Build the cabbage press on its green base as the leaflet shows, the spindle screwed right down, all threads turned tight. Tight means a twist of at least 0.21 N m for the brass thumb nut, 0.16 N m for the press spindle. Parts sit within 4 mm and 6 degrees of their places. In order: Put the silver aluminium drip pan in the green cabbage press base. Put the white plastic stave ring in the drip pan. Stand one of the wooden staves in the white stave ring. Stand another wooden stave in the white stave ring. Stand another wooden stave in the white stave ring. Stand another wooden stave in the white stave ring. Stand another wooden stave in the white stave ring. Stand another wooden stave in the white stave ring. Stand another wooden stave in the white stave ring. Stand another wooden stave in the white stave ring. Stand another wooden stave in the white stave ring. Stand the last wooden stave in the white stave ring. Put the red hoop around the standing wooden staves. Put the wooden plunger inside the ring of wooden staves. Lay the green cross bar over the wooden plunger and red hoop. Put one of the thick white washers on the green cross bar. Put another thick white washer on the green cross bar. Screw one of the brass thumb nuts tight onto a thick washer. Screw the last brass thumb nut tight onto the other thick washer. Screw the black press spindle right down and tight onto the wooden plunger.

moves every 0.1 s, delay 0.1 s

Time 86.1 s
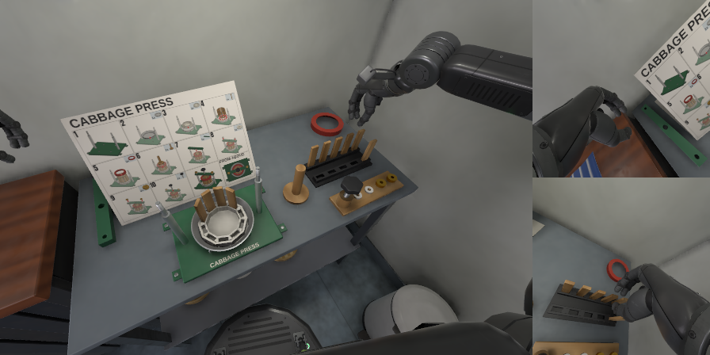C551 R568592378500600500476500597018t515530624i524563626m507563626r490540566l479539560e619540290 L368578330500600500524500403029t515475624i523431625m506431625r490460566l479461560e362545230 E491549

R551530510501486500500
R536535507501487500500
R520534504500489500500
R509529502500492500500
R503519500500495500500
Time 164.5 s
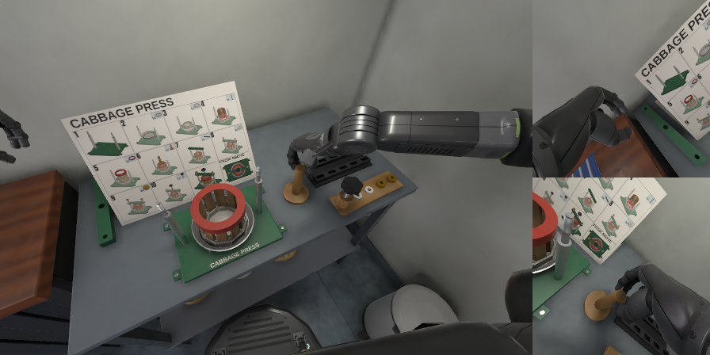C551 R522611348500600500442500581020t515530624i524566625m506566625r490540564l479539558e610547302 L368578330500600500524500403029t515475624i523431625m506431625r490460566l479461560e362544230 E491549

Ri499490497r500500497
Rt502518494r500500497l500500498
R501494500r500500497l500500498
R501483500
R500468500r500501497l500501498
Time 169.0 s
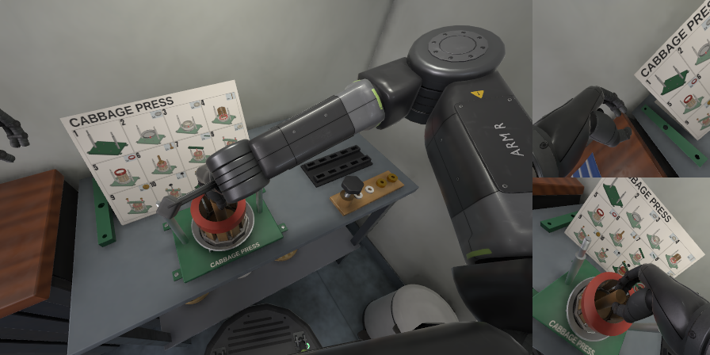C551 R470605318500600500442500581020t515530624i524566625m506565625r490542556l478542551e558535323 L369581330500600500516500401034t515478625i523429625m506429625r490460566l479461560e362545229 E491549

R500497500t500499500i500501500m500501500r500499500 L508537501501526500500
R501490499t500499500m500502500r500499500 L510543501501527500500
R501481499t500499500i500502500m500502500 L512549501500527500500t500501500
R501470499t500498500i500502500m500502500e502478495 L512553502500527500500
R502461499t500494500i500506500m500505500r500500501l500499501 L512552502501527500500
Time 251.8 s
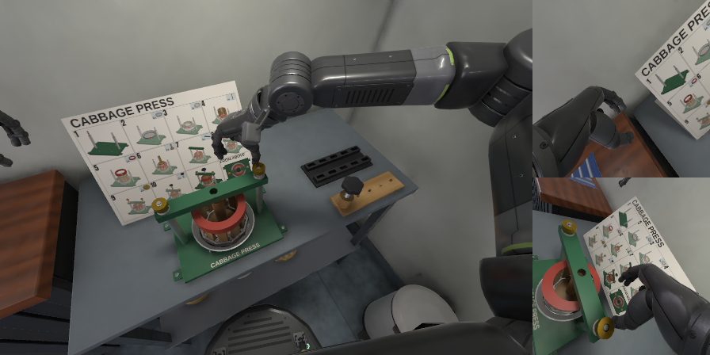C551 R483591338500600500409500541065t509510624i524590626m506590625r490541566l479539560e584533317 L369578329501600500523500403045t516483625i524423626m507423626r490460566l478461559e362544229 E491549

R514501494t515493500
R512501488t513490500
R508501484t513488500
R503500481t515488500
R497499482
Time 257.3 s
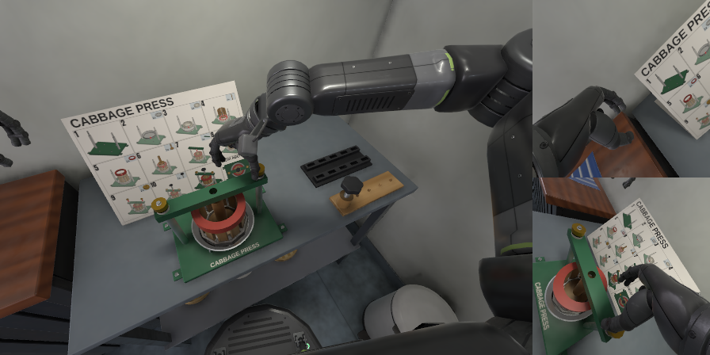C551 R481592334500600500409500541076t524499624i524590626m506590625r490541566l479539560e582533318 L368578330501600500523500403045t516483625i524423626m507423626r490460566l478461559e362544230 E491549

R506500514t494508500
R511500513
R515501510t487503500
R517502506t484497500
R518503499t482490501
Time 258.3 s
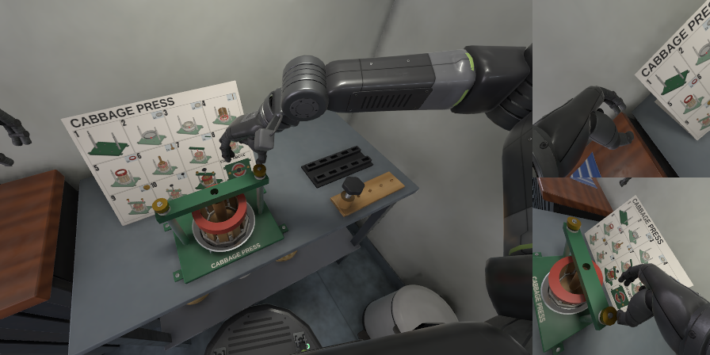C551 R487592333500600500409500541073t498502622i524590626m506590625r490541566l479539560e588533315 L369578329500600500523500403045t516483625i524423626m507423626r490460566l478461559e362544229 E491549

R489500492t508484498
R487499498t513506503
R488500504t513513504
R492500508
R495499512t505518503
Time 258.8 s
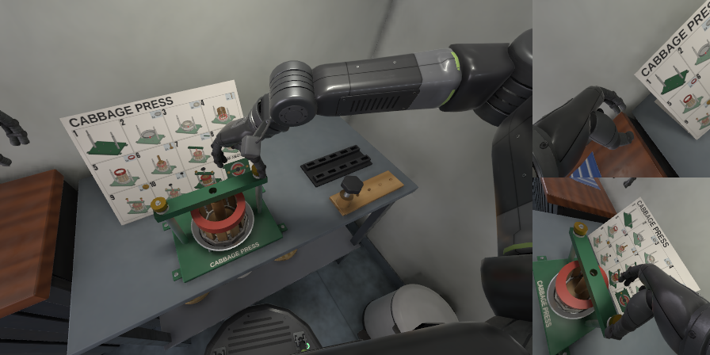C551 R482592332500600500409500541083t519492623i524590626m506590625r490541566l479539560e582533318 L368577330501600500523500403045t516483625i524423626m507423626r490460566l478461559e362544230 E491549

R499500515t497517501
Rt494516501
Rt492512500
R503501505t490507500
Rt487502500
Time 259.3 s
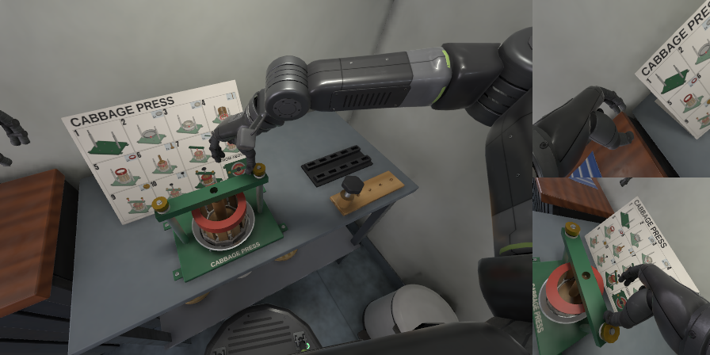C551 R481591336500600500409500542063t522512624i524590626m506590625r490541566l479539560e582533318 L369578329501600500523500403045t516483625i524423626m507423626r490460566l478461559e362544229 E491549

R503500501t487498500
Rt489495500
Rt492493500
Rt495491499
Rt498489499
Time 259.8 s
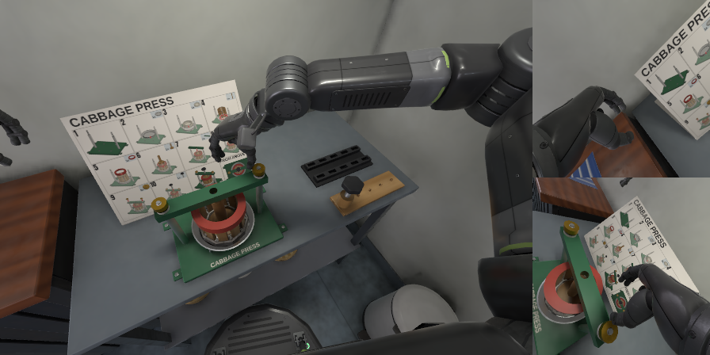C551 R481592336500600500409500541063t510512625i524590626m506590625r490541566l479539560e582533318 L369578329501600500523500403045t516483625i524423626m507423626r490460566l478461559e362544229 E491549

Rt500488499
Rt501487499
R505500500t502486499
R508500502t502485499
R512500504t503483499
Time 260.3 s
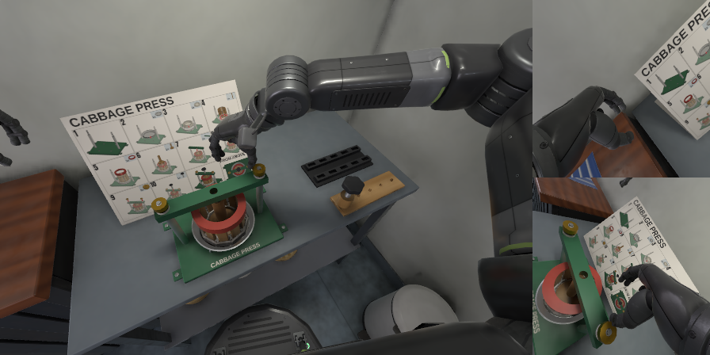C551 R481592337500600501409499541064t512511624i524590626m506590625r490541566l479539560e582533317 L369578329501600500523500403045t516483625i524423626m507423626r490460566l478461559e363544229 E491549

R516500503t503482498
R518500499t503481498
R516501492t505481497
R512500488t507488498
R506500487t507495499
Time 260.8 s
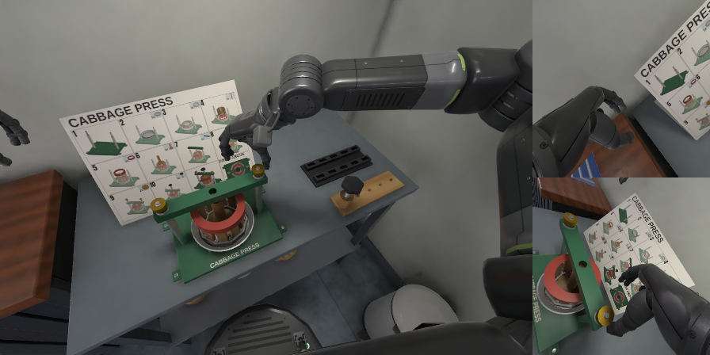C551 R487592336500600500409500541084t515491622i524590626m506590625r490541566l479539560e587534315 L369577329500600500523500403045t516483625i524423626m507423626r490460566l478461559e362544229 E491549

R501499488t501508502
R497500489t499512502e498494500
R494499491t498511502
R491499494t499507501
R488499498t501508501
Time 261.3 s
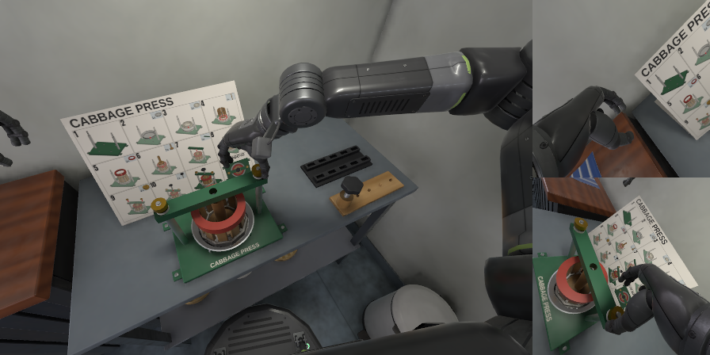C551 R485592332500600500409500541079t514496624i524590626m506590625r490541566l479539560e585533316 L368578330500600500523500403045t516483625i524423626m507423626r490460566l478461559e362544229 E491549

R487499504t501510501
R489499509t500512501
R494499513t497513501
R500499515t493513500
R507499516
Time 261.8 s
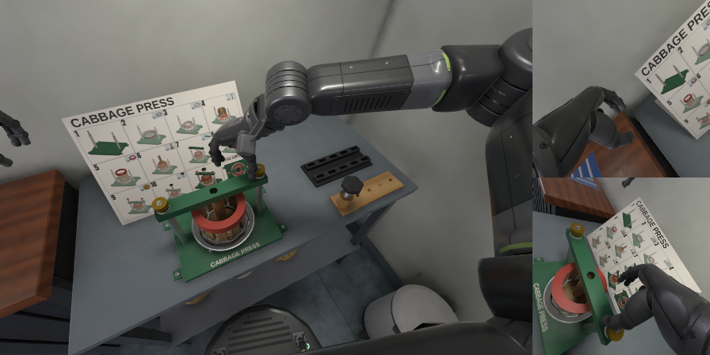C551 R481592335500600500409500542069t524506625i524590626m506590625r490541566l479539560e582533318 L369578330501600500523500403045t516483625i524423626m507423626r490460566l478461559e362544230 E491549

R512500514t488505500
R515501508t489497500
R516501502t489492500
R516501496t489486500
R514501491t494483499
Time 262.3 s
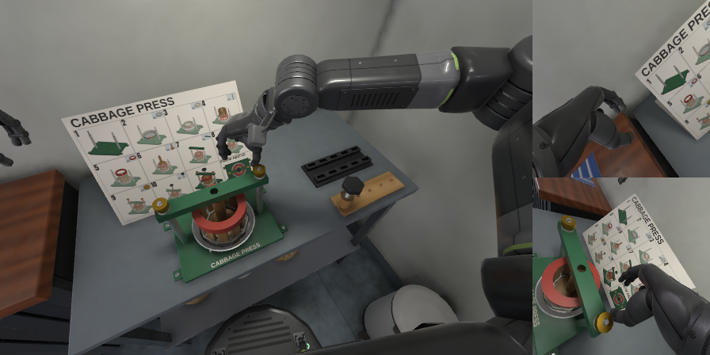C551 R486592338500600501409500541057t508517624i524590626m506590625r490541566l479539560e586534316 L369578330501600500523500403045t516483625i524423626m507423626r490460566l478461559e362544229 E491549

R509501487t500481499
R505499486t503487499
R508499487t506492500
R514499489t506499500
R518499491t506504501e516498491
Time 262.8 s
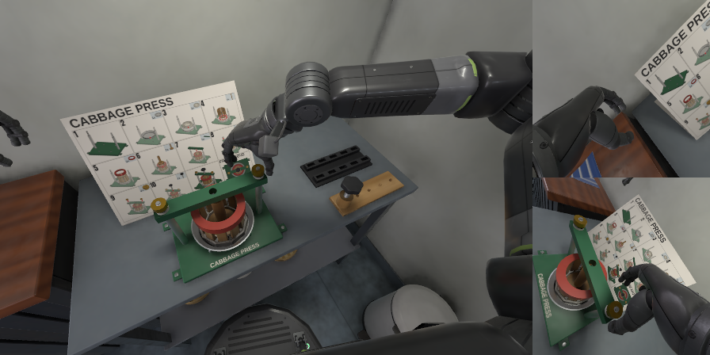C551 R490592332500600500409500541078t511497623i524590626m506590625r490541566l479539560e591535314 L368578330501600500523500403045t516483625i524423626m507423626r490460566l478461559e362544229 E491549

R518499493t504506501e515498491
R512499496e509497494
Re503499498
R501498499
Rt500503500i500498500m500497500
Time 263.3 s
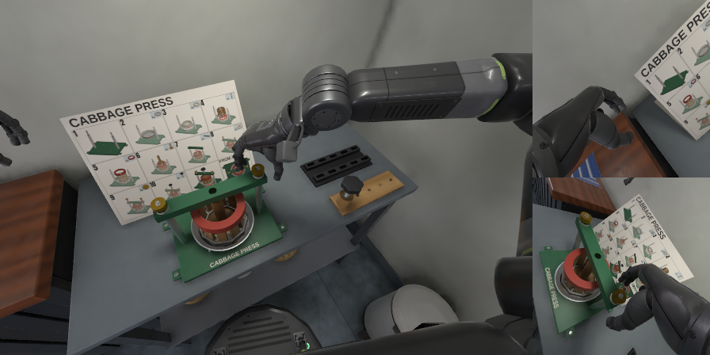C551 R494592330500600501409500541072t515503624i524590626m506590625r490541566l479539560e595534312 L368578330501600500523500403045t516483625i524423626m507423626r490460566l478461559e362544229 E491549

Rt500505500i500496500m500495500
Rm500495500
Rt500505500i500496500m500495500
Rt500504500i500496500m500495500
Rt500504500i500496500m500495500
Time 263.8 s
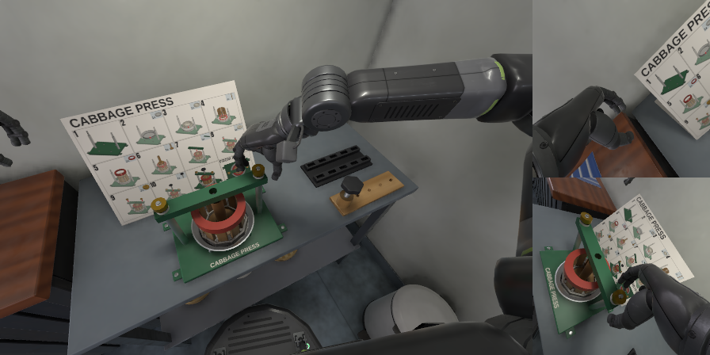C551 R494592330500600500409500541059t515509624i524585626m506583625r490541566l479539560e595534311 L368578330501600500523500403045t516483625i524423626m507423626r490460566l478461559e362544229 E491549

Rt500504500i500496500m500495500
Rt500504500i500495500m500495500
Rt500504500i500495500m500495500
Rt500504500i500495500m500495500
Rt500504500i500495500m500495500
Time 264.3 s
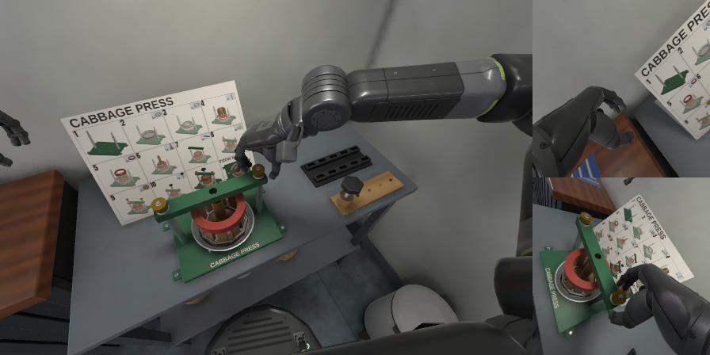C551 R494592330500600500409500541046t515515624i524578626m506575625r490541566l479539560e595534311 L368578330501600500523500403045t516483625i524423626m507423626r490460566l478461559e362544229 E491549

Rt500504500i500494500m500495500
Rt500504500i500494500m500495500
Rt500504500i500494500m500495500
Rt500504500i500494500m500495500
Rt500504500i500494500m500495500
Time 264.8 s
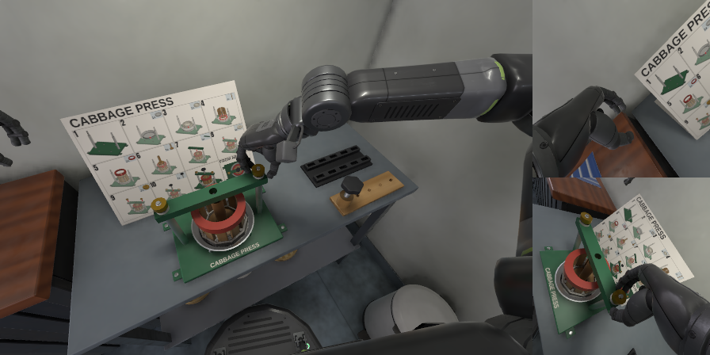C551 R494592330500600500409500541032t515521624i524569626m506568625r490541566l479539560e595534312 L368578330501600500523500403045t516483625i524423626m507423626r490460566l478461559e362544229 E491549

Rt500505500i500494500m500500499
Rt500505500i500499500m500501500
Rt500505500i500500499
Rt500505500
Rt500505500
Rt500502500
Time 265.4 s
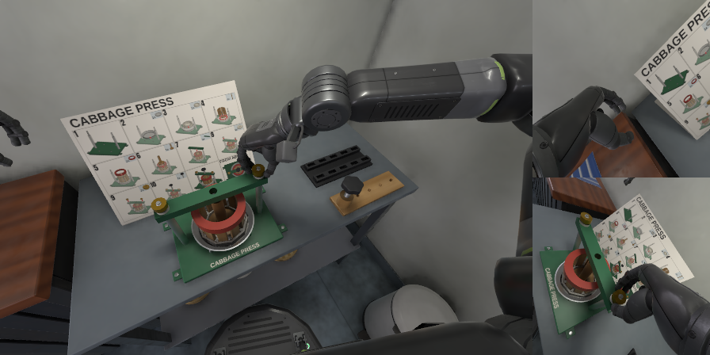C551 R494592330500600500409500541024t515529625i524568625m506568626r490541566l479539559e595534312 L369578330501600500523500403045t516483625i524423626m507423626r490460566l478461559e362544229 E491549

Rt501511497i499493499m500493498r500500498l500500499
Rt502522492i498487496m500488495r500500497l500500497
Rt503530488i498483495m499484494
Rr500500497l501500497
Rt502521493i498488497m500489497r500500497l501501498
Rt502520493m500490496l501501498
Rr500500497l500500498
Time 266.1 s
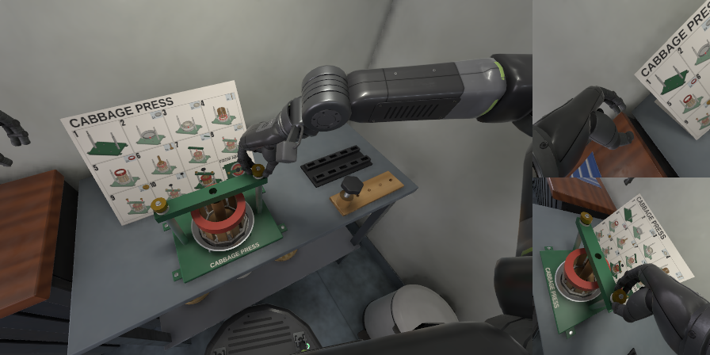C551 R494592330500600500409500541020t515530624i524566625m506566625r490541561l479540555e595534312 L368578330501600500523500403045t516483625i524423626m507423626r490460566l478461559e362544229 E491549

Rl500500498
R501499500500504500500
R501499500500511500500r500501497l500501498
R501499499500516500500
R501499499500518501500t503523492l500501498
R501499500500518500500t505526491i497487496m500488496r499501499
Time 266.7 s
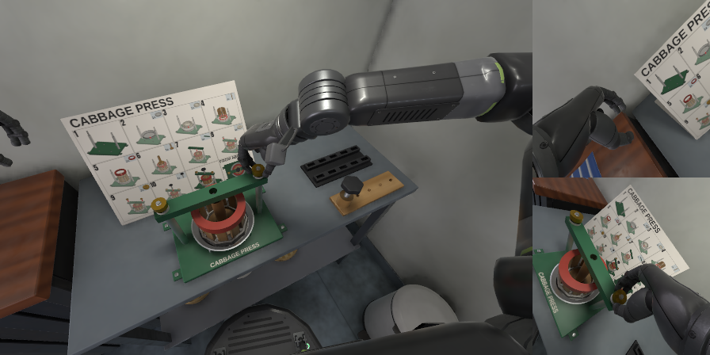C551 R494592330500600500418500557020t512530624i524565625m506566625r491541557l479541552e593533312 L368578330501600500523500403045t516483625i524423626m507423626r490460566l478461559e362544229 E491549

R501499500501518500500t507528489i497485495m500487495r499501499l500501499
R501499500501518500500t509530488m500486494
R501499500500518500500r500501499
R501499500500518500500i497485495
R501499500500519500500e485494506
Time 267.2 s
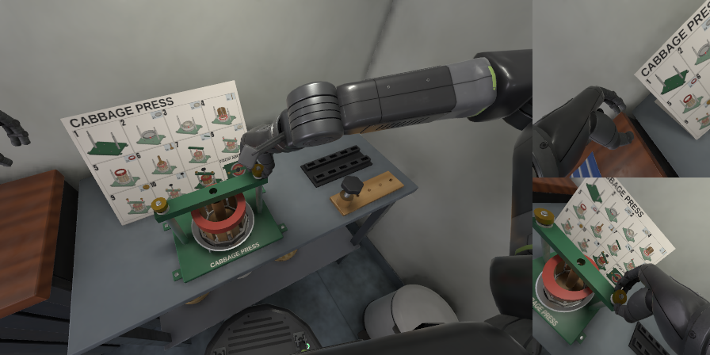C551 R494592330500600501438499579019t510531624i524565625m507566625r490543556l478542551e589532314 L369578330501600500523500403045t516483625i524423626m507423626r490460566l478461559e362544229 E491549

R501499500500519500500t511530488
R501499500500518500500
R502499500500515500500t513530488
R502499500500511500500
R501499500500508499500
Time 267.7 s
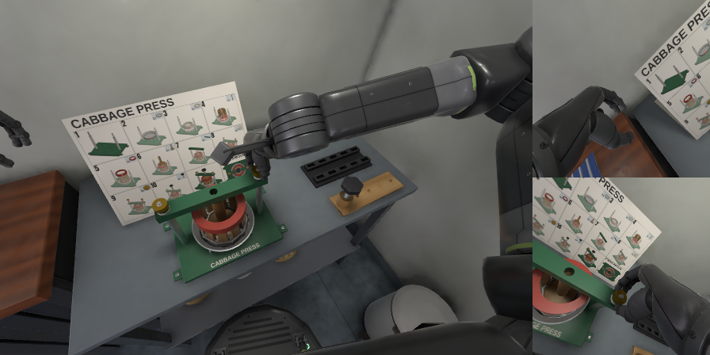C551 R494593330499600501461499592019t509531624i524564625m507566625r490543556l478542551e583531317 L369578330501600500523500403045t516483625i524423626m507423626r490460566l478461559e362544230 E491549

R501499500500507499500t515530487
R501499500500507500500e491493501
R501499500500499500500e499500500
hold
Rt516530487i497485494
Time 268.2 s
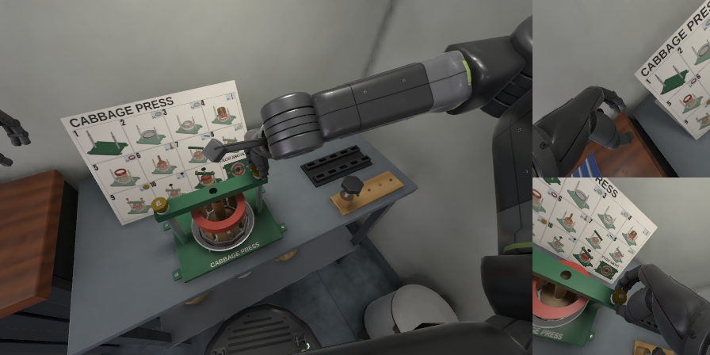C551 R494593330500600501464499593019t510531624i524565625m507565625r490543556l478542551e581530317 L369578330501600500523500403045t516483625i524423626m507423626r490460566l478461559e362544230 E491549

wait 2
Rt513525491i498487496m499489496
Rt506510498i499495499m499496499
Rt500499500i500501500m500501500
Rt500499500i500501500
Rt501499500i500502500m501502500
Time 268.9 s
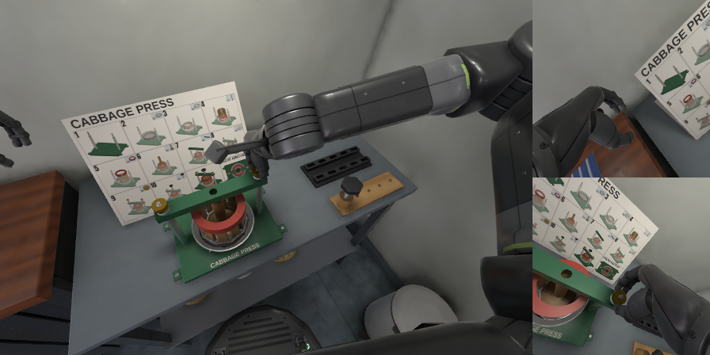C551 R494593330500600501464499593022t510529624i524566625m506566625r490543556l478542551e581530317 L368578330501600500523500403045t516483625i524423626m507423626r490460566l478461559e362544229 E491549

Rt501499500i500502500m500502500
Rt502495500i500505500m500505500r500500501l500500501
Rt504488500i500509500m500509500r500500503l500498504
Rt504490500i500507500m500507500r500499503l500499503
Rt503495500m500503500r500498506l500499504
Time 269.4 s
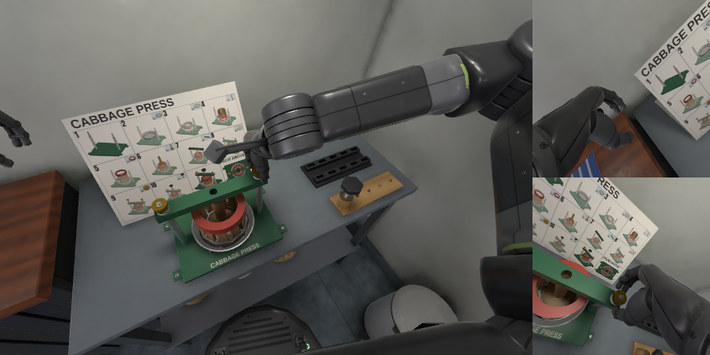C551 R494593330500600501464499593041t513518624i524574625m507575625r490542558l478541554e581530317 L369578330501600500523500403045t516483625i524423626m507423626r490460566l478461559e362544229 E491549

Rr500499504
Rr500500504l501498504
Rr500500502
R502492499r500500502l501499503
R504485501t501498500i500503500m500503500r500500502
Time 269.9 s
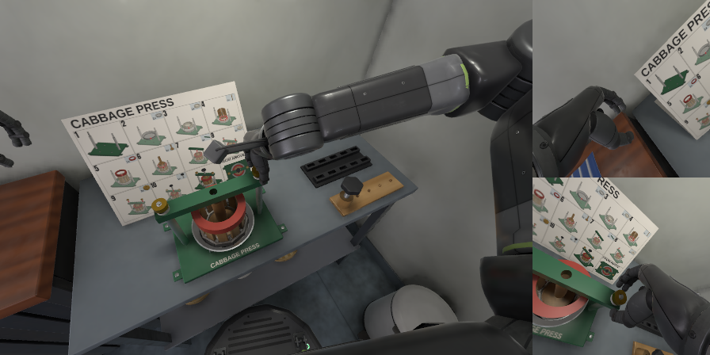C551 R494592330500600501464500593042t514518624i524575625m507575625r490541564l479539558e581530317 L369578330501600500523500403045t516483625i524423626m507423626r490460566l478461559e362544229 E491549

R514487507500503500500t501492500i500508500m500509500r500500502
R527496514500505500500t500489500i500512500m500512500r500499501
R540507522500508500500r500499501
R547514526500509501500t500495500e538512483
R554518525500511501500e540515479
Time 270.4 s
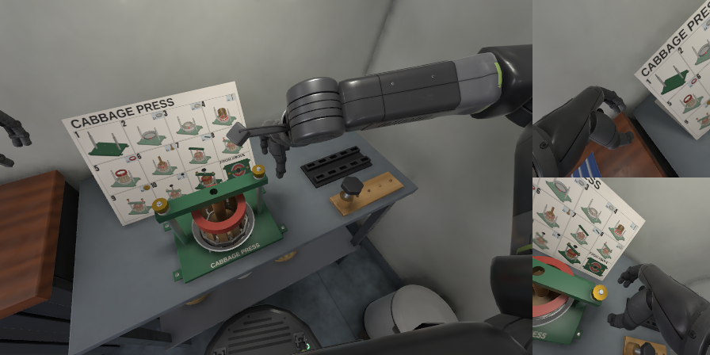C551 R508592338500600500473500596065t515507624i524587625m507587625r490540566l479539559e594532312 L369578330501600500523500403045t516483625i524423626m507423626r490460566l478461559e362544229 E491549

R558518521500511500500e541514475
R562518512500511500500e543515469
R564516504500511500500
R563515494500511500500
R560514488500510500500
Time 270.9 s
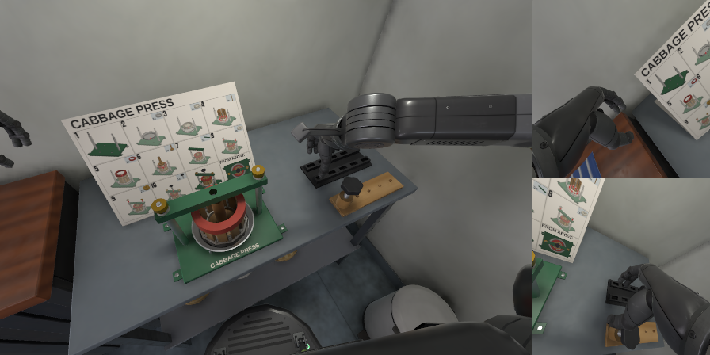C551 R537601344499600500492500600066t515507624i524588625m507587625r490540566l479539559e615540296 L368578330501600500523500403045t516483625i524423626m507423626r490460566l478461559e362544229 E491549

R551513486500508499500
R542513487500507499500
R530514491500506499500
R519514494500506500500
R509509498500505500500
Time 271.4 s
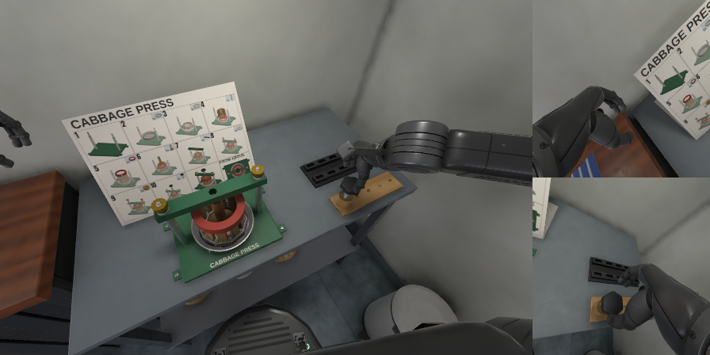C551 R555608339500600501504499600066t515507624i524588625m507587625r490540566l479539559e626546280 L368578330501600500523500403045t516483625i524423626m507423626r490460566l478461559e361544230 E491549

hold
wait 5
R500500500
hold
hold
R500506500
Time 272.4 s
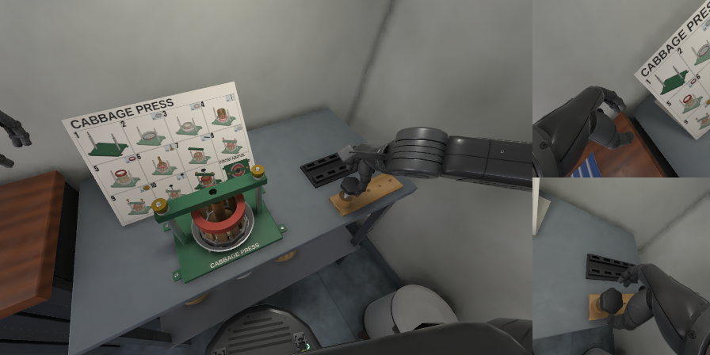C551 R556609339500600500506500600066t515507624i524588625m507587625r490540566l479539559e626547280 L368578330500600500523500403045t516483625i524423626m507423626r490460566l478461559e362544230 E491549

R500513500499499500500
R500516500
R500513500t500504500i499496500m500497500
R500508499t500510500i499491500m500492500
R501504499t500513500i500487500m500488500
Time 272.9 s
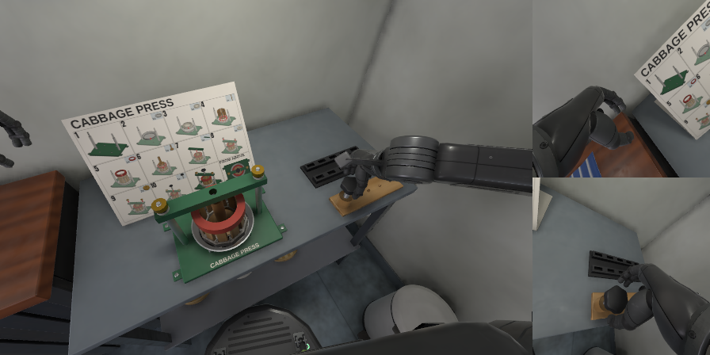C551 R556615338500600499505501600062t515508624i524586625m507586625r490540566l479539559e625548281 L368578330500600500523500403045t516483625i524423626m507423626r490460566l478461559e362544229 E491549

R501501500t500512500i500488500m500488500
R501501500t500506500i500488500m500488500
Rt501507499i499498500m499498499r500500499
R500502500t501517497i499496499m499496498r500500497l500500498
Rt502527494i499494498m499494497
